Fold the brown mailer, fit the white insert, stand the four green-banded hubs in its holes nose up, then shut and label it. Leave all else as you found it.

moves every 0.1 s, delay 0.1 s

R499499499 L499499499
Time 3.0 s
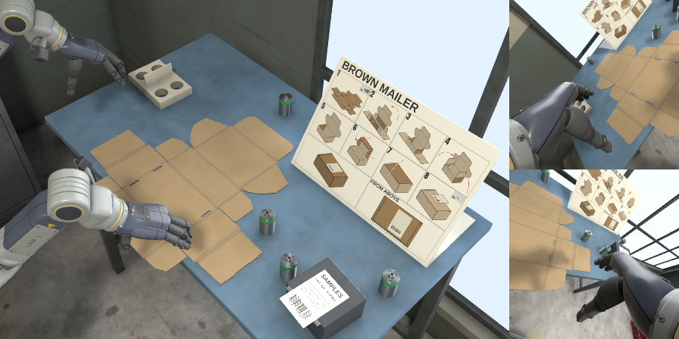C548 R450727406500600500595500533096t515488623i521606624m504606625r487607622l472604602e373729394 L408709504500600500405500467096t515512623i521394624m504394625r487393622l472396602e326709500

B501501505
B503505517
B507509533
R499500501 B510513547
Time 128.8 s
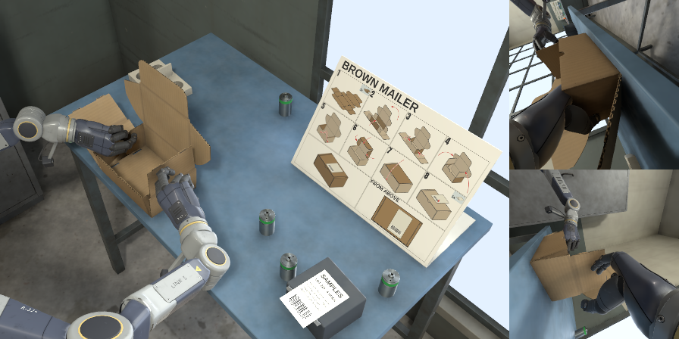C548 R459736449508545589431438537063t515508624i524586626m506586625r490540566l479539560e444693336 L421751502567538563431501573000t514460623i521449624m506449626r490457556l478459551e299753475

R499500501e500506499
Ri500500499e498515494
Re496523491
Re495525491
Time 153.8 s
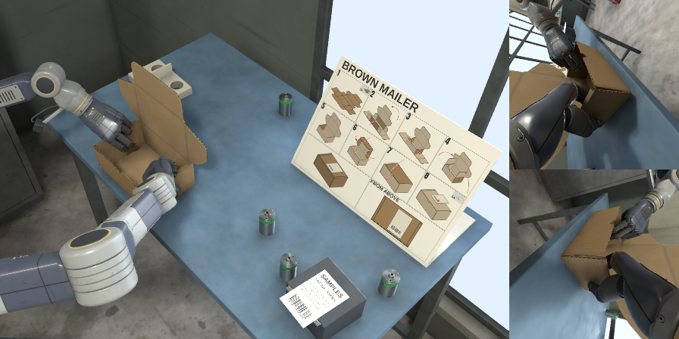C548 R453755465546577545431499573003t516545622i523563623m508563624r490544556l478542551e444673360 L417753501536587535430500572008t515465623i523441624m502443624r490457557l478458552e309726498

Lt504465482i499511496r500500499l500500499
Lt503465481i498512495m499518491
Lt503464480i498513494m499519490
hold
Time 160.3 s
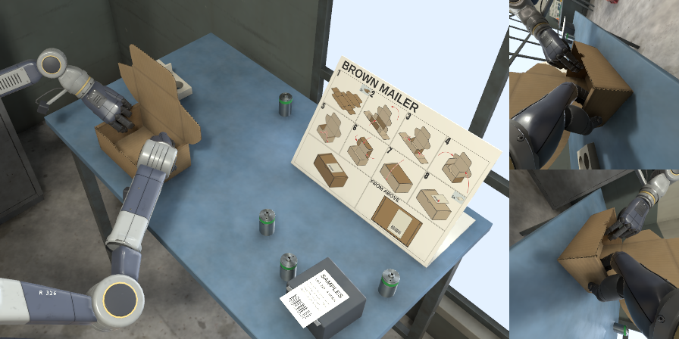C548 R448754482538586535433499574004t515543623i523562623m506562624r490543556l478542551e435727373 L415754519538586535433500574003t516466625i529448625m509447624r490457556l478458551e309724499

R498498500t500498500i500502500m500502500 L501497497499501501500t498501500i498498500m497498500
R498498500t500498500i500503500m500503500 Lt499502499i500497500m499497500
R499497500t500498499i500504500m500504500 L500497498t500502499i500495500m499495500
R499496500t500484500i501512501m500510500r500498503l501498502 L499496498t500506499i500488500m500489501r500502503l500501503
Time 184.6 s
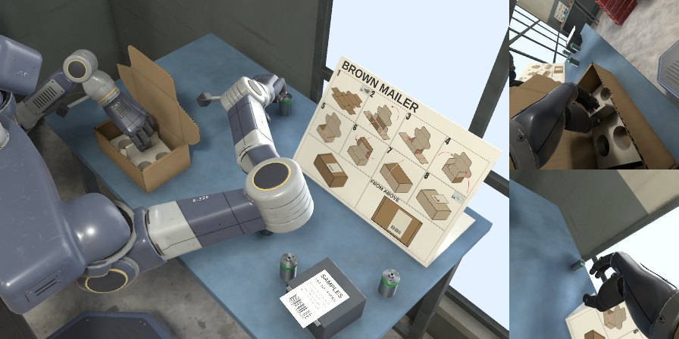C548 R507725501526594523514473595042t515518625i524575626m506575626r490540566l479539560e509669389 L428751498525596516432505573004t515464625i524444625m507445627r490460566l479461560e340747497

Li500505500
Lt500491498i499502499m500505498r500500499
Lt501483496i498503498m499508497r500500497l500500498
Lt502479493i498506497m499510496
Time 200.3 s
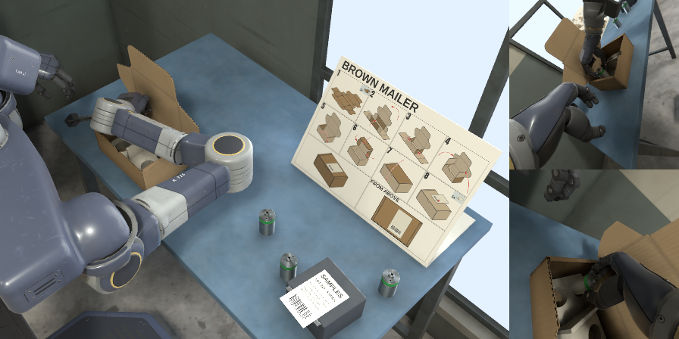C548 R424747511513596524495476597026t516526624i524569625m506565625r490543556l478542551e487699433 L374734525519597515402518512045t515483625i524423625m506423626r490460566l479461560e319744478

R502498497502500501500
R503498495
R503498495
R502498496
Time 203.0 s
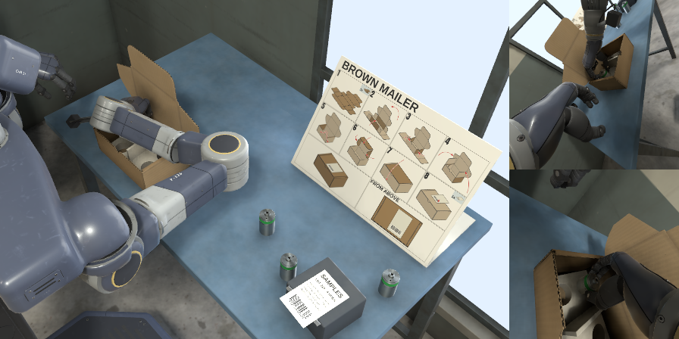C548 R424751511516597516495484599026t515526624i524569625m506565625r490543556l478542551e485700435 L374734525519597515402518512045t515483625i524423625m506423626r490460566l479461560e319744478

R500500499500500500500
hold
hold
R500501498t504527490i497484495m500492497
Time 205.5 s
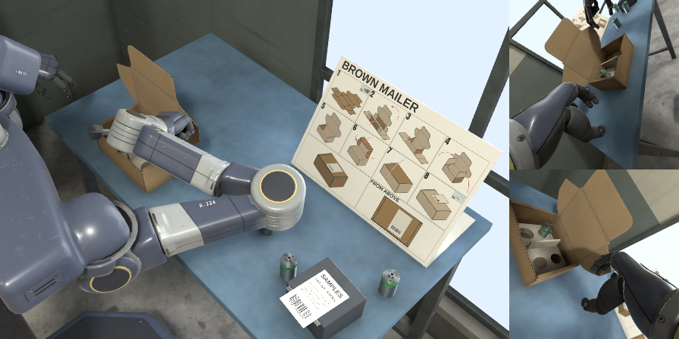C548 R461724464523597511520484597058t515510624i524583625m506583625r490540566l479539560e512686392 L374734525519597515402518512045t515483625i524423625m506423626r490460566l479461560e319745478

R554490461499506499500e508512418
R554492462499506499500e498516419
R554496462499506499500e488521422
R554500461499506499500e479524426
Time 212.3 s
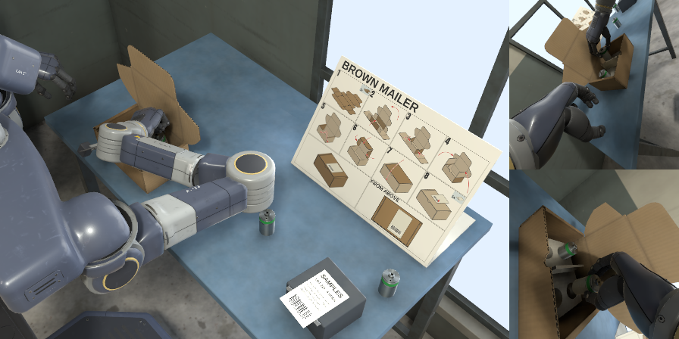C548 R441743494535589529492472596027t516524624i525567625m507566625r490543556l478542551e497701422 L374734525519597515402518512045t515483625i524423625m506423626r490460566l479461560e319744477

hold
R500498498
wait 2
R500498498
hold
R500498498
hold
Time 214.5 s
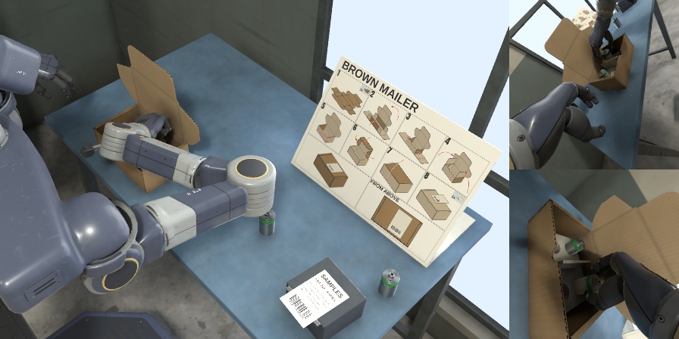C548 R441748493531593520493481598027t517525624i525567625m506566625r490543556l478542551e498703421 L374734525519597515402518512045t515483625i524423625m506423626r490460566l479461560e319744477

R501499501496499503500e501497499
hold
hold
hold
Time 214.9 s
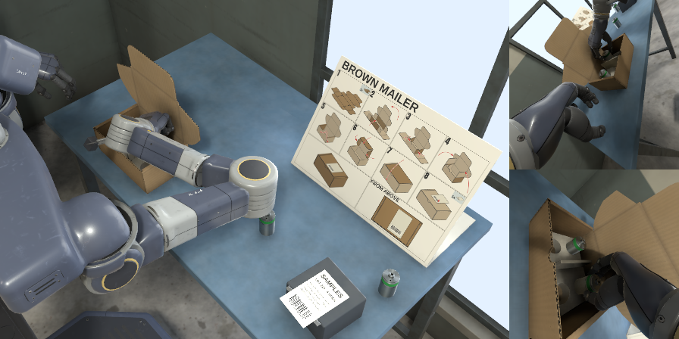C548 R441748493528595517493485599027t517525624i525567625m506566625r490543556l478542551e498702420 L374734525519597515402518512045t515483625i524423625m506423626r490460566l479461560e319744478

R500500499500500501500
R500502499499500502500
R500503499498500502500
R500504499498500502500t503540482
R500504499498500502500
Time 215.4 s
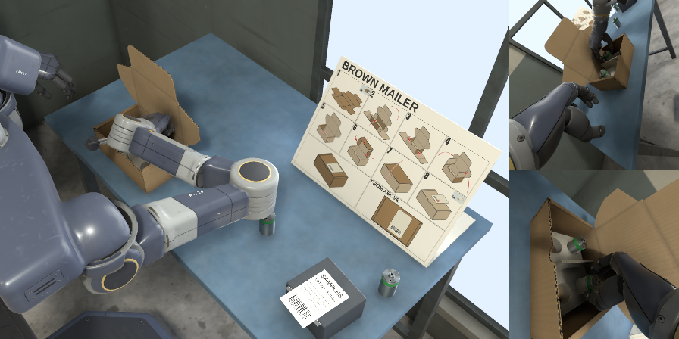C548 R441750494526596515493487599027t517525624i525567625m506566625r490543556l478542551e499704420 L374734525519597515402518512045t515483625i524423625m506423626r490460566l479461560e319744478

R500502499498500501500
R500502498
hold
hold
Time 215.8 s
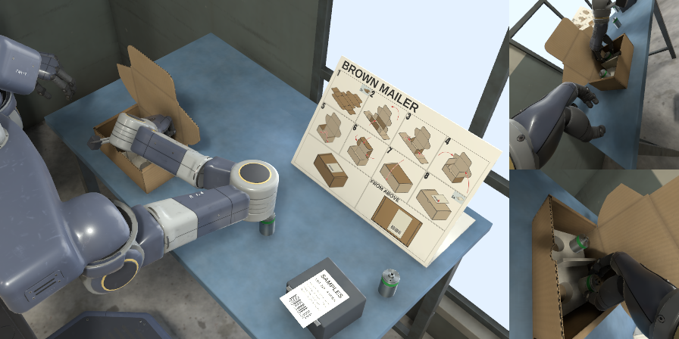C548 R441752494524596512493489599027t516525624i525567625m506566625r490543556l478542551e499704419 L374734525519597515402518512045t515483625i524423625m506423626r490460566l479461560e319744478

Rt503532488i496482494m500486494
R500500499t501513497i498493498m500494498
Rt500499500i500501500m500501500
R499500498t500498500i501502500m500502500
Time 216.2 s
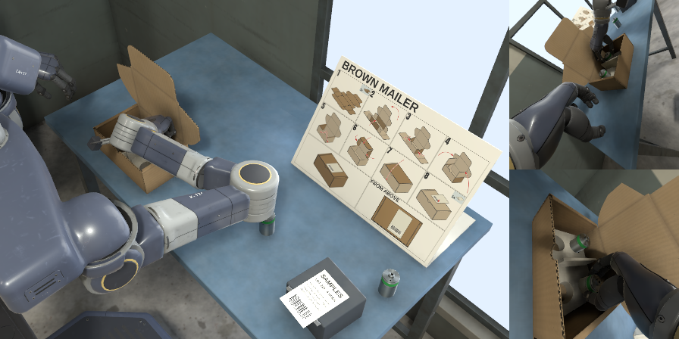C548 R441752494524596513493489599029t516523624i525568625m506567625r490543556l478542551e499704419 L374734525519597515402518512045t515483625i524423625m506423626r490460566l479461560e319744478

Rt500498500i501503500m500503500
R499498498t500497500i500504500m500504500
R499493497t500490500i499510500m500511500r500499502l500500502e500495501
R498487497t500488500i499512500m500515500r500498506l501498505e502490501
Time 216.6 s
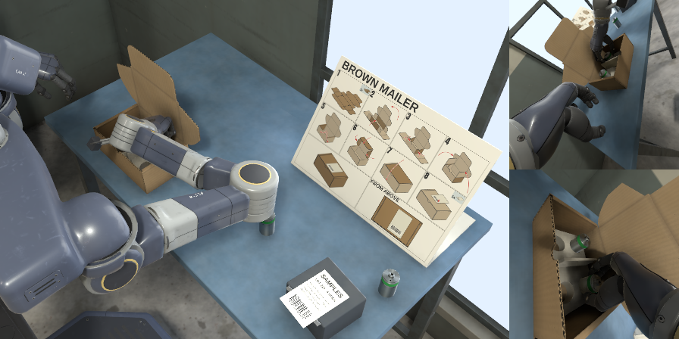C548 R441752493524596512493489599036t515520624i525572625m506571625r490543556l478542551e499704420 L374734525519597515402518512045t515483625i524423625m506423626r490460566l479461560e319744478

R498480497t500491500i499509500m501510500r500498504l500499503
R499476497t500497500r500497504l501498505
R500477496500500501500r500498504
R501479491500500503500
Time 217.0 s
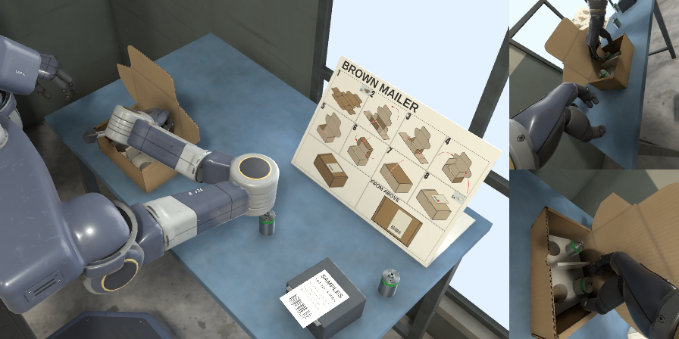C548 R440743493524596513493489599058t515510624i524583626m507583625r490540562l479540557e499699420 L374734525519597515402518512045t515483625i524423625m506423626r490460566l479461560e319745478

R506477475499500506500l500500502e514493480
R513476459499499509500r500500502e522495462
R526484449499499509500r500501501e529505440
R538494447499499508500r500501501e527515421
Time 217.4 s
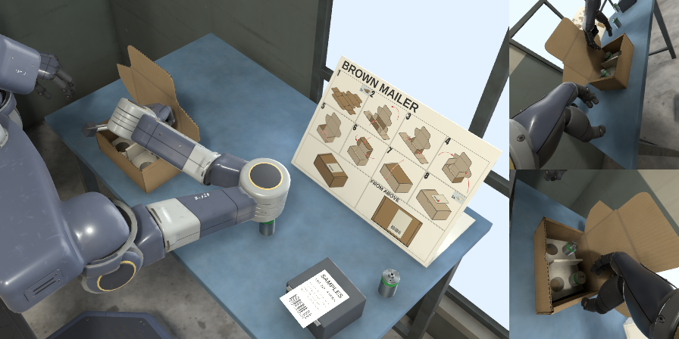C548 R444733480514598512493489599057t515511624i524583626m507583625r490539565l479539559e508698403 L374734525520597515402518512045t515483625i524423625m506423626r490460566l479461560e319745478

R548501451499499508500r500501501e517521407
R554505457499499507500e504523402
R558508462499500506500e490523408
R559508466499500506500e480521421
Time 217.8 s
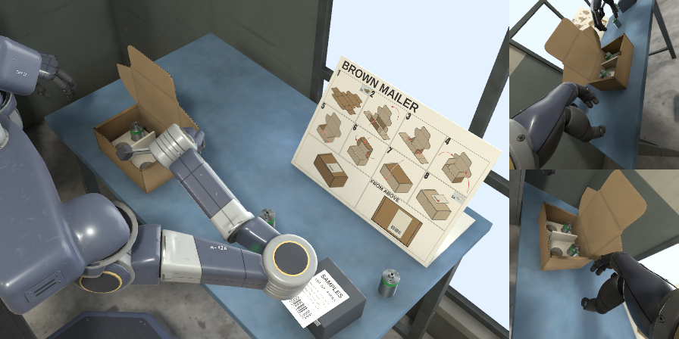C548 R465734460503599511493489599057t515511624i524583626m507583625r490540566l479539559e510708362 L375734525519597515402518512045t515483625i524423625m506423626r490460566l479461560e319745478

R561508469499499506500e476518438
R563508471499499505500e477515455
R561508474499499506500e481514471
R555510476499499506500e486512484
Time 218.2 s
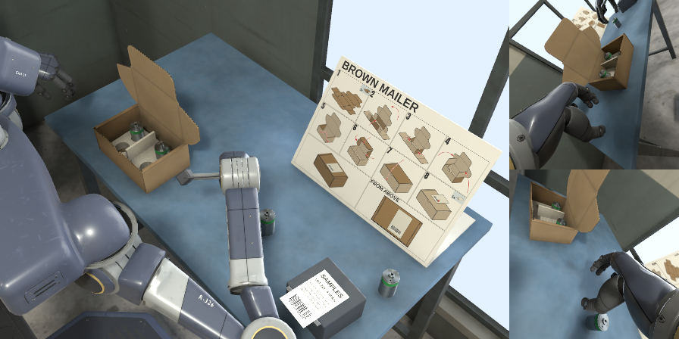C548 R492738447494599510494489599057t515511624i524583626m507583625r490540566l479539559e500715341 L374734525519597515402518512045t515483625i524423625m506423626r490460566l479461560e319744478

R538513483500499505500e491510492
R520514491500500503500
R507509497499500501500
R501503499
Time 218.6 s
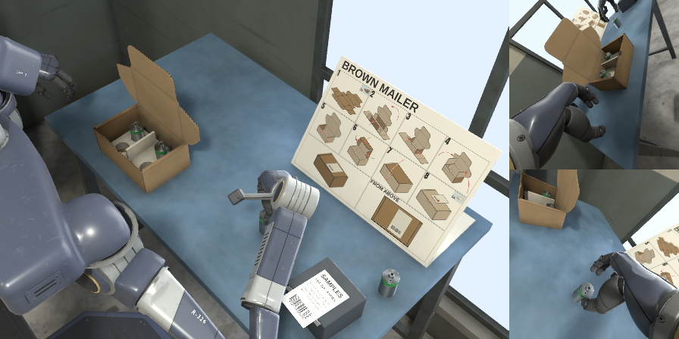C548 R507743441487599510494489599057t515511624i524583626m507583625r490540566l479539559e497719339 L375734525519597515402518512045t515483625i524423625m506423626r490460566l479461560e319744478

hold
hold
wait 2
R499499500
hold
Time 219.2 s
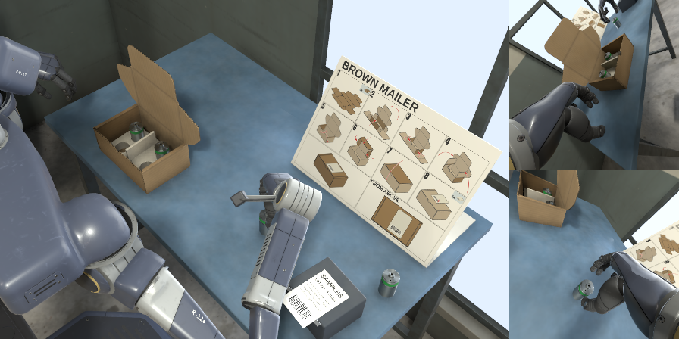C548 R507744441487599510494489599057t515511624i524583626m507583625r490540566l479539559e497719339 L375734525519597515402518512045t515483625i524423625m506423626r490460566l479461560e319744478

hold
hold
R499508500t500509500i500492500m500491500
R499515500t500512500i500488500m500488500
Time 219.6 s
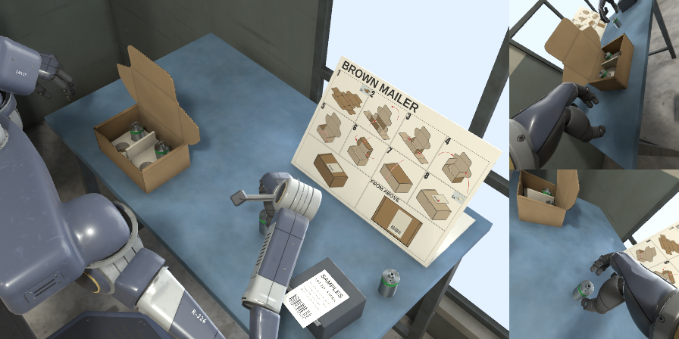C548 R506745441487599510494489599054t515512624i524581626m507581625r490540566l479539559e497720339 L375734525519597515402518512045t515483625i524423625m506423626r490460566l479461560e319744478

R499517499t500512500i499488500m500488500
R500516499t500510500i499487500m500488500
R500512499t500509500i500494500m500495500
R499507499t500499500i500499500m500499500
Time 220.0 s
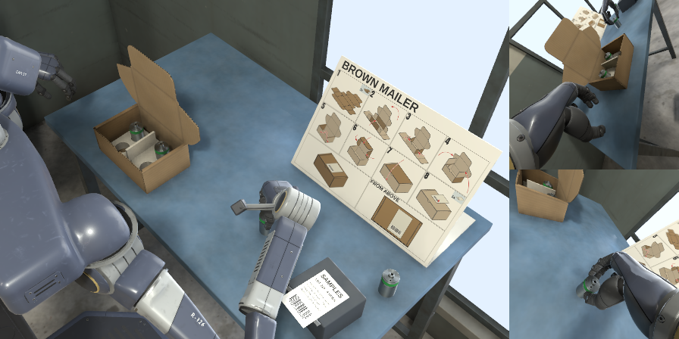C548 R506752441487599510494489599030t515523625i524568626m507568626r490540566l479539559e495724339 L375734525519597515402518512045t515483625i524423625m506423626r490460566l479461560e319744478

R499504499t501514496i499492497m499493497r500500499l500500499
Rt503529489i498484494m499485493r500500497l500500497
Rt504540483i497479493m499480491l501500497
Ri497480493r500500497
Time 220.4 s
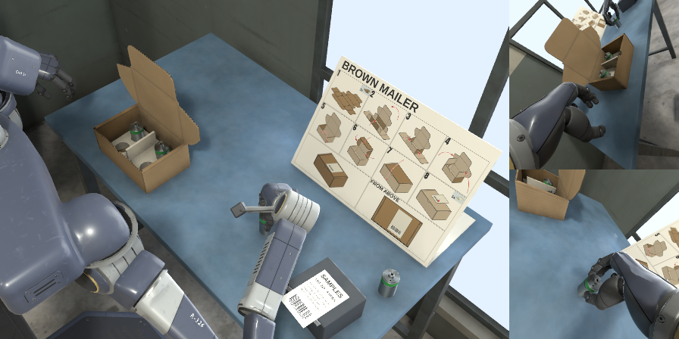C548 R506753441487599510494490599027t516525624i524567625m506567625r490540563l479539557e495724339 L375734525519597515402518512045t515483625i524423625m506423626r490460566l479461560e319744478

Rt504539483i497479492m499480491r500500497l501501498
Rl500500498
Rr500500497l500500498
Ri496479493r500500497l500500498
hold
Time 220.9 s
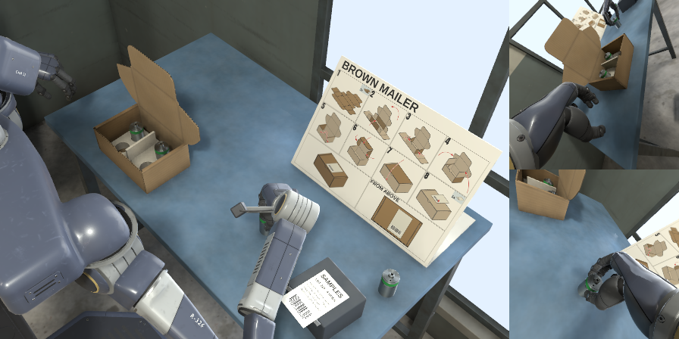C548 R506753441487599510494490599026t516526624i525567625m505567625r490540560l479540554e495724339 L375734525519597515402518512045t515483625i524423625m506423626r490460566l479461560e319744478

Rr500501497l500501498
hold
hold
R500493500i497478492r499501499l500501499
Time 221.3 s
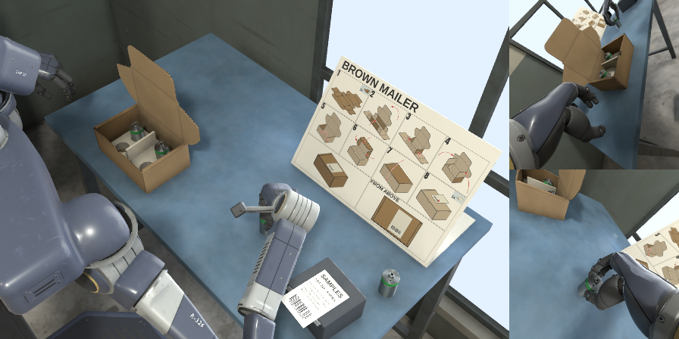C548 R506753441487599510494490599027t516526624i523567625m504567625r491541557l479541552e495724339 L375734525519597515402518512045t515483625i524423625m506423626r490460566l479461560e319744478

R497485501e506490501
R487476505499499501500e511484504
R475472510498497502500t503538483r500502499e515482510
R464472516498497502500e516484514
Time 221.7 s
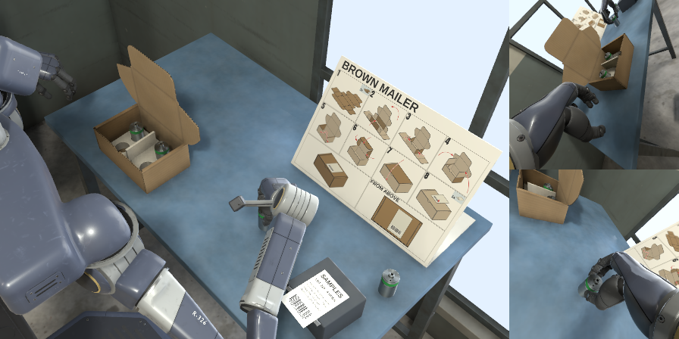C548 R503746443486599508493491599027t516526624i523567625m504567625r490542556l478542551e499719341 L375734525519597515402518512045t515483625i524423625m506423626r490460566l479461560e319745478

R457476519498497502500e517483519
R453479519499497502500e516484523
R452480519499498502500e516484527
R452481519499498502500e516483532
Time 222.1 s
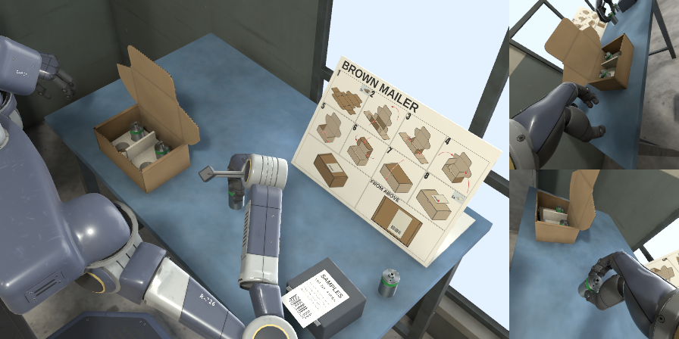C548 R484736451482598505488493599027t515526624i523567625m504567625r490543556l478542551e506711351 L375734525519597515402518512045t515483625i524423625m506423626r490460566l479461560e319744478

R452482520499498502500e516480537
R452483521499498502500
R453485523499498502500
R454487525499498502500
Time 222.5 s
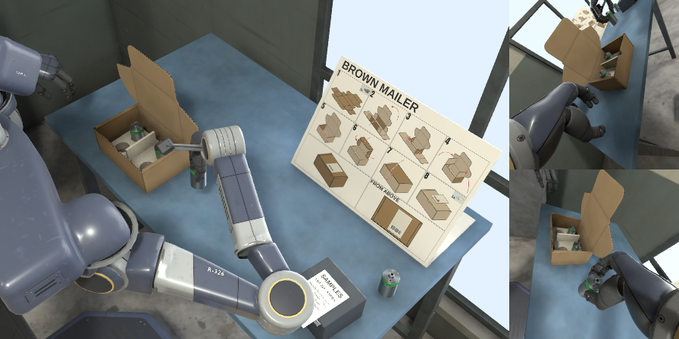C548 R460729462480598501485495599027t515526624i523567625m504567625r490543556l478542551e512703370 L375734525519597515402518512045t515483625i524423625m506423626r490460566l479461560e319745478

R454488526499498502500e502480554
R455490528499498502500e496479556
R456493531499498502500e490485558
R458497533499498502500e485490556
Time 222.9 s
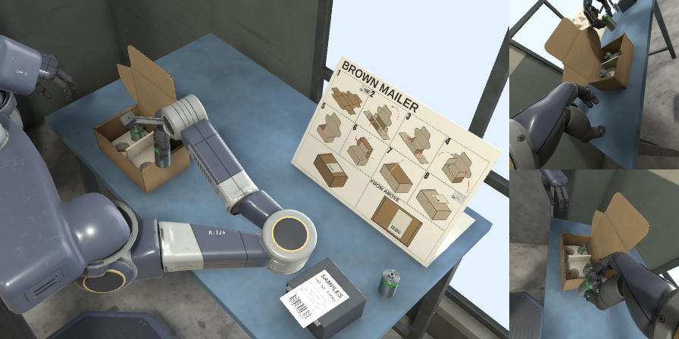C548 R442725473477597498482497598027t515526624i523567625m504567625r490543556l478542551e511695395 L374734525519597515402518512045t515483625i524423625m506423626r490460566l479461560e319745477

R461499535499498502500e481493552
R463502537499498502500e478496549
R466507538499498502500t502538483e475501544
R470513537499498502500e474508539
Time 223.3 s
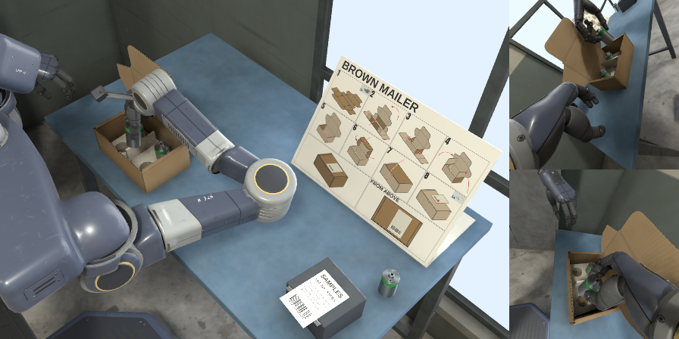C548 R425727489474597495479500598027t515526624i523567625m504567625r490543556l478542551e501693418 L374734525519597515402518512045t515483625i524423625m506423626r490460566l479461560e319745478

R476519534499498502500e476511531
R485527523499498502500e484516518
R494529512
R500525503
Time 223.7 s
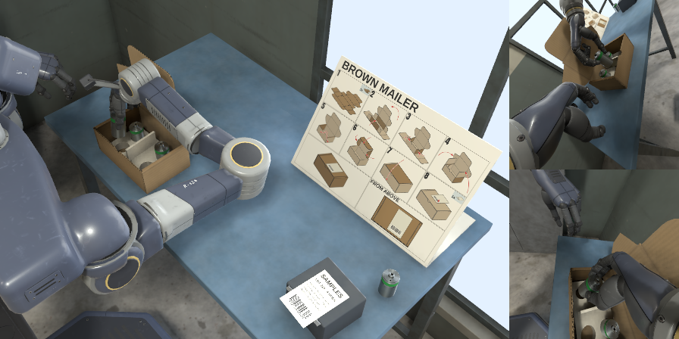C548 R415738503472596491476502597027t513526624i523566625m504567625r490543556l478542551e493699427 L374734525519597515402518512045t515483625i524423625m506423626r490460566l479461560e319744478

R501517499
R501508498
hold
hold
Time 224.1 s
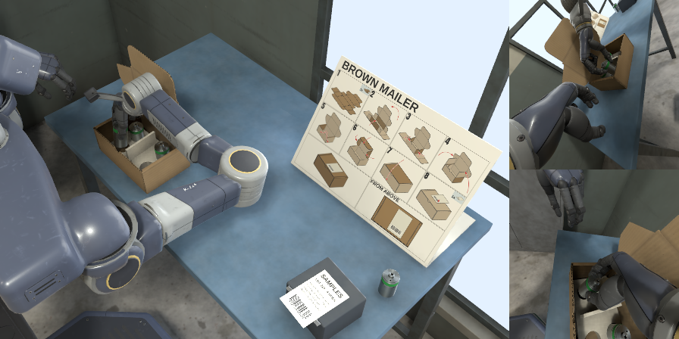C548 R415744503472596492476501597027t513525624i523566625m504567625r490543556l478542551e493702427 L374734525519597515402518512045t515483625i524423625m506423626r490460566l479461560e319745478

hold
Rt506539483
hold
hold
R501498498
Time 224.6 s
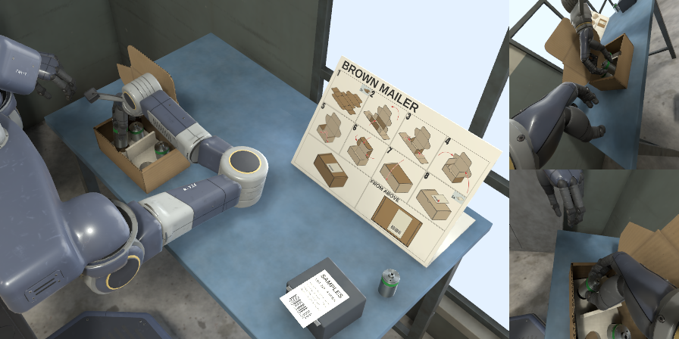C548 R415743503472596492476501597027t513525624i523566625m504567625r490543556l478542551e493702427 L374734525519597515402518512045t515483625i524423625m506423626r490460566l479461560e319745478

hold
hold
hold
R500499499500499501500
R499501499499499501500
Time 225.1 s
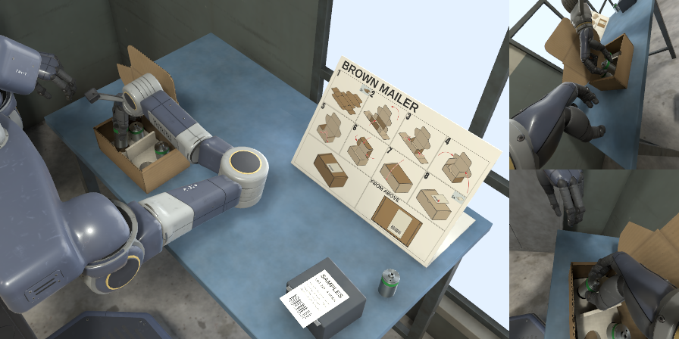C548 R415744502471595492475501597027t513525624i523566625m504567625r490543556l478542551e493703426 L374734525519597515402518512045t515483625i524423625m506423626r490460566l479461560e319745478

R499503499498500501500
R499504498
R500503498
R502501500
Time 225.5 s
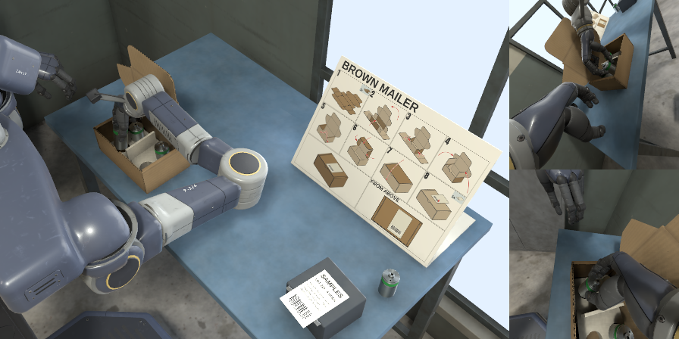C548 R415746502471595490475503597027t513525624i523566625m504567625r490543556l478542551e493704427 L374734525519597515402518512045t515483625i524423625m506423626r490460566l479461560e319745478

R503500502
R502500500502500499500
R499501498504500497500
R497502496505500495500e500495501
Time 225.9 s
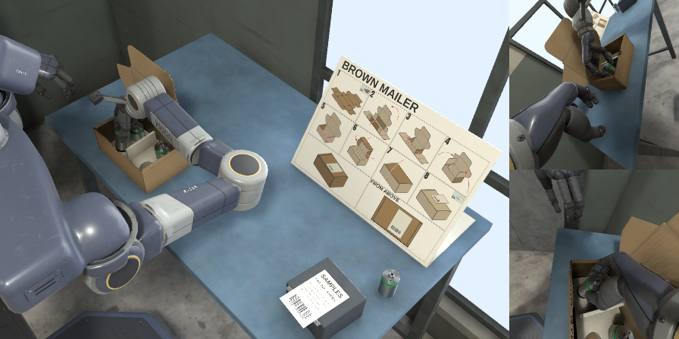C548 R416747503472596492475501597027t513525624i523566625m504567625r490543556l478542551e493705426 L374734525519597515402518512045t515483625i524423625m506423626r490460566l479461560e319745478

R496501495506500494500e501492501
R497501495506500495500e500495501
R499500496503500497500e500499500
R500498498501500499500e500499500
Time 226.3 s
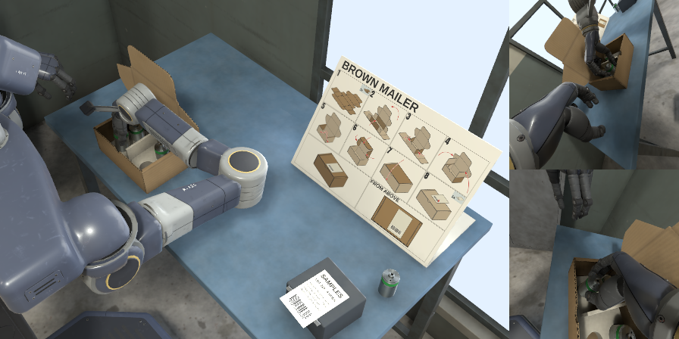C548 R415748502479598499475495597027t514525624i523566625m504567625r490543556l478542551e493703426 L374734525519597515402518512045t515483625i524423625m506423626r490460566l479461560e319744478

Re499500501
Rt506539483i497478492m501480492
R499499498
R499501497502500498500
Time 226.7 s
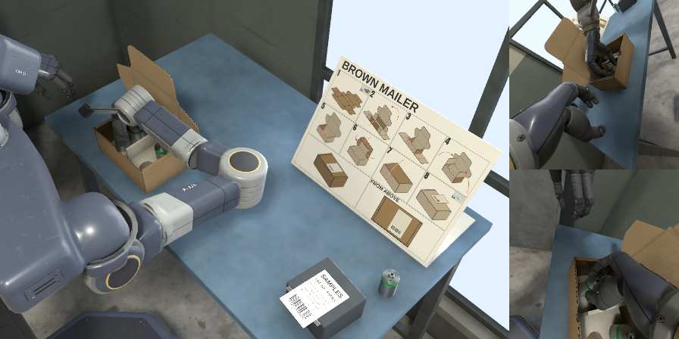C548 R415748502480598500475495597027t514525624i523567625m505567625r490543556l478542551e493703426 L374734525519597515402518512045t515483625i524423625m506423626r490460566l479461560e319744477

R498502497505500496500
R498503497505500496500e500497501
R498503498504500497500
R499502500
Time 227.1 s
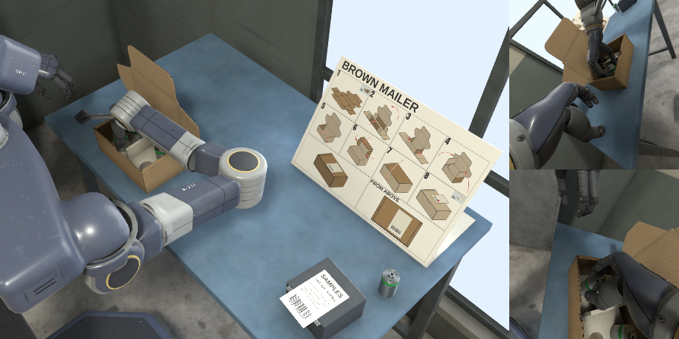C548 R414750502484599505474491596027t515525624i523567625m505567625r490543556l478542551e493703427 L374734525519597515402518512045t515483625i524423625m506423626r490460566l479461560e319745478

R501501502501500499500
R502500502
R501500500
hold
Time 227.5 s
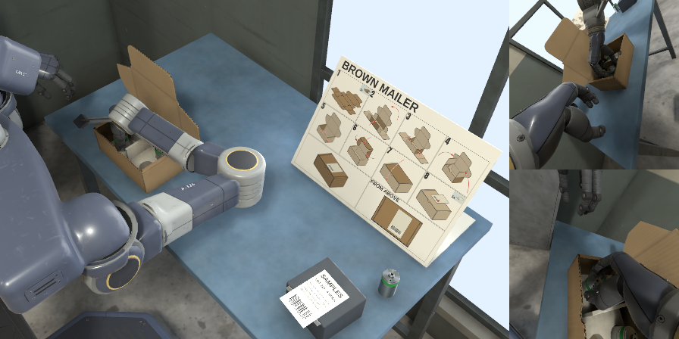C548 R414752503486599506474490596027t515525624i523567625m505567625r490543556l478542551e493703427 L374734525519597515402518512045t515483625i524423625m506423626r490460566l479461560e319745478

R501499499
hold
hold
R501498500
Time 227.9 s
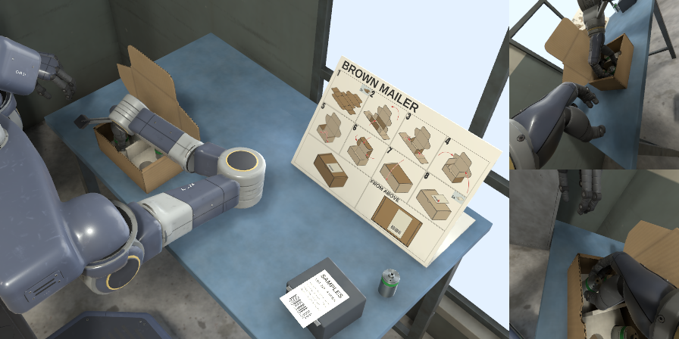C548 R414752503486599506474490596027t515525624i523567625m505567625r490543556l478542551e493703427 L374734525519597515402518512045t515483625i524423625m506423626r490460566l479461560e319745478

R502497500
R502497501
R502498501t503539483
hold
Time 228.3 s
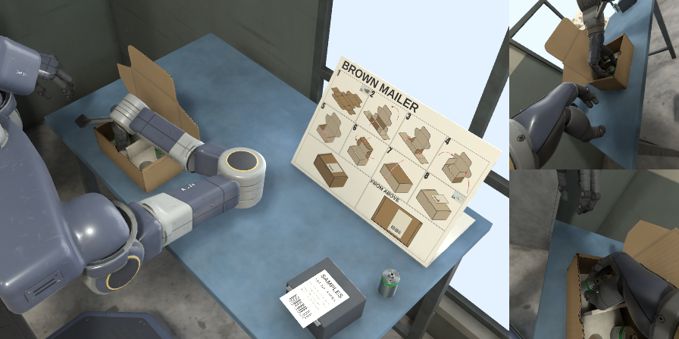C548 R415752503486599506474490596027t515525624i523567625m505567625r490543556l478542551e493703427 L374734525519597515402518512045t515483625i524423625m506423626r490460566l479461560e319745478

R500499498
hold
hold
hold
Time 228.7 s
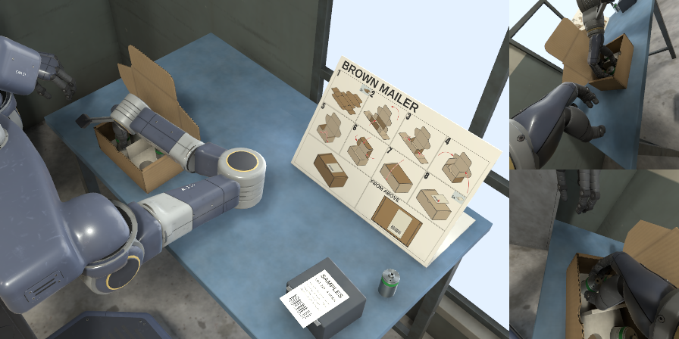C548 R415752503486599507474490596027t515525624i523567625m505567625r490543556l478542551e493703427 L374734525519597515402518512045t515483625i524423625m506423626r490460566l479461560e319745478

R500500499t501521494i499488497m501490497
Rt501500500i500499500m500499500
Rt500499500i500501500m500501500
Rt500498500i499503500m499503500
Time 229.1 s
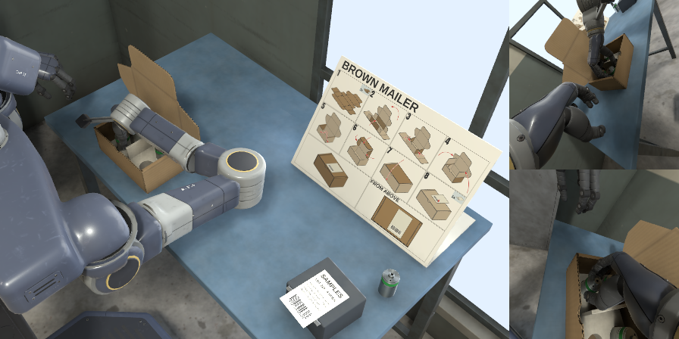C548 R415752503486599507474490596031t515522624i523568626m505568626r490543556l478542551e493704427 L374734525519597515402518512045t515483625i524423625m506423626r490460566l479461560e319745478

Rt500498500i499504500m500504500
Rt500493500i500508500m500508500r500499502l500499501
Rt500488500i501512500m501512500r500496504l500499503
Rt500491500i501509500m501509500r500499505l500499503
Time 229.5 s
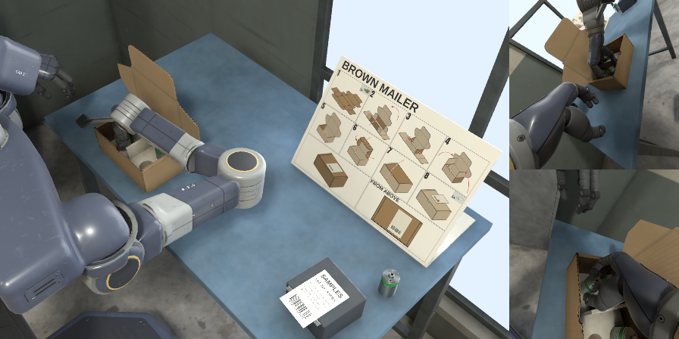C548 R415752503486599507474490596046t515516624i523577626m505577626r490542558l478541552e493704427 L374734525519597515402518512045t515483625i524423625m506423626r490460566l479461560e319745478

Rt500496500r500499503l501499506
Rr500501504
Rl500500503
Rm501501499r500500503l500500502
